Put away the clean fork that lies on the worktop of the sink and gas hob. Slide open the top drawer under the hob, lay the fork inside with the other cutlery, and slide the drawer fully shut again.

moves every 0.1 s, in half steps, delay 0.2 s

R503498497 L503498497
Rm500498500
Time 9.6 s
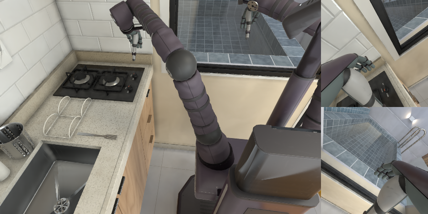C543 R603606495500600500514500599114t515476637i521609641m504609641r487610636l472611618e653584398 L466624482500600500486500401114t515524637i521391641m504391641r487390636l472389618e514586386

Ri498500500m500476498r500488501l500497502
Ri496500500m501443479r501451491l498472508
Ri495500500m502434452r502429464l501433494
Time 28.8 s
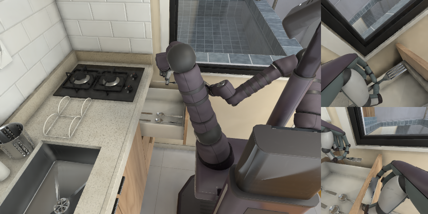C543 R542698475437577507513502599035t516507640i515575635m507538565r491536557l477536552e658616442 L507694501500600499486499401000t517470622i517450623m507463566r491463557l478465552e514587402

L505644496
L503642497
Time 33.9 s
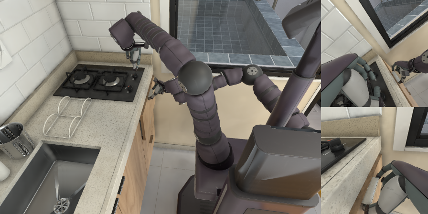C543 R479698484437577506513502599034t515507640i515574635m507538565r491536557l477536552e604639446 L466632458500600501486501401007t516476622i516441623m506465579r491468570l478468562e523584367

R491494502
R491492502
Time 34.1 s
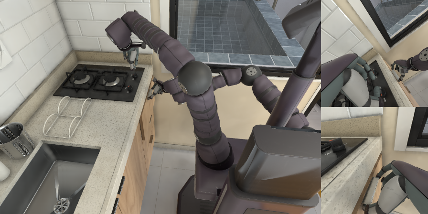C543 R478698484437577506513502599034t516507640i516574635m507538565r491536557l477536552e603639445 L465631456500600500486500401007t516476622i516441623m506465579r491468570l478468562e523585367

R493492501
R491492502
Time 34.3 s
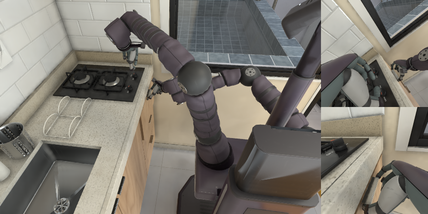C543 R477698484437577507512502599034t516507640i516575636m507538565r491536557l477536552e602639445 L465631456500600500486500401007t516476622i516441623m506465579r491468570l478468562e523585367

R491492502
R491492502
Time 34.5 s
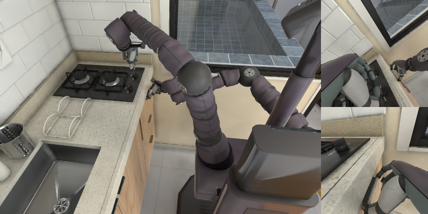C543 R476698484437577507512502599034t517507640i516575636m507538565r491536557l477536552e601640445 L465631456500600500486500401007t516476622i516441623m506465579r491468570l478468562e523585367

R496492501
hold
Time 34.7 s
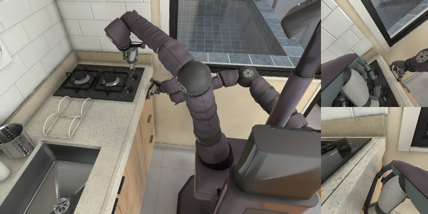C543 R475698484437577507512502599034t516507640i516575636m507538565r491536557l477536552e600640444 L465631456500600500486500401007t516476622i516441623m506465579r491468570l478468562e523585367

hold
hold
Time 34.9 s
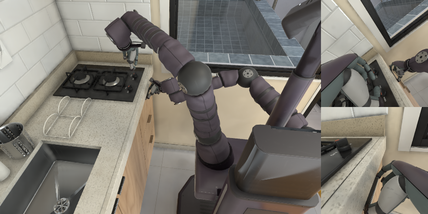C543 R475698484437577506512502599034t516507640i516575636m507538565r491536557l477536552e600640444 L465631456500600500486500401007t516476622i516441623m506465579r491468570l478468562e523584367

hold
R501494502
hold
L500498497
L500498497
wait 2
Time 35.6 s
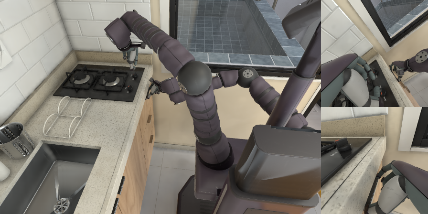C543 R475698484437577506512502599034t516507640i516575636m507538565r491536557l477536552e600641444 L465631456500600500486500401007t516476622i516441623m506465579r491468570l478468562e523584367

hold
Rt503512499i500491498
Rt500501500i500499500
R501496502t500498500i500502504
R501496502t500496501i500503505
Rt501490501i500511504m500499503r500498503l500498502
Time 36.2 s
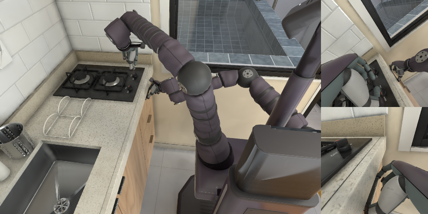C543 R474698484436577507513502599036t515506640i515576636m507538565r491536557l477536552e599640444 L465631456500600500486500401007t516476622i516441623m506465579r491468570l478468562e523584367

Rt501486500i500515502m500499507r500497507l501497506
Rt501486499i501517500m500499507r500496508l501497507
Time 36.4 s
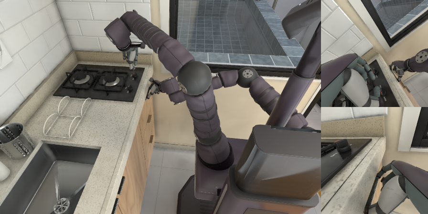C543 R475697485436577508514501599044t515500640i515580641m507538566r491536558l477536552e599640444 L465631456500600500486500401007t516476622i516441623m506465579r491468570l478468562e523584367

R502498496t501488498i501513499m500500507r500499507l501498507
R509492495t500497499i501506499m500498508r500499506l500499505
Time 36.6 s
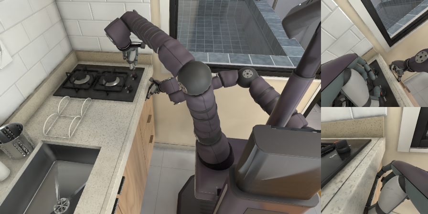C543 R475697485437577508514501599059t515490640i515592641m507537572r491533564l478533557e599640444 L465631456500600500486500401007t516476622i516441623m506465579r491468570l478468562e523584367

R522484495t499506501i500494500
R545466492t500516503i500482500m500499500r500500499l500500499
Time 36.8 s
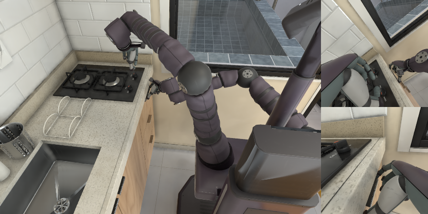C543 R475697485437577508514501599067t516485639i516598641m507536576r491533568l478532561e599640444 L465631456500600500486500401007t516476622i516441623m506465579r491468570l478468562e523585367

R565452488t500524502i500474498m500500496r500500496l500500497e565460516
R579438487t500497499i500504500m500500501r500500501l500500501
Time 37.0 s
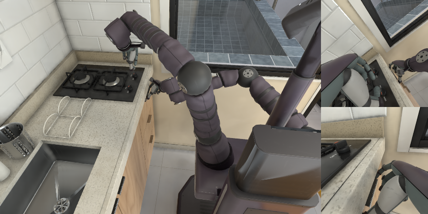C543 R476696485436577508514501599059t515490640i515593641m507535579r491532569l478532562e602638444 L465631456500600500486500401007t516476622i516441623m506465579r491468570l478468562e523585367

R584438486i500513500
R571448489
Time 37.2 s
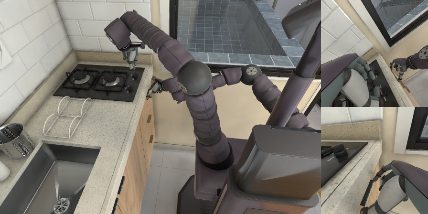C543 R483691483436577508514501599038t515504641i515578640m507535576r491532567l478532560e608635446 L465631456500600500486500401007t516476622i516441623m506465579r491468570l478468562e523585367

R552462491t500496499
R529478494
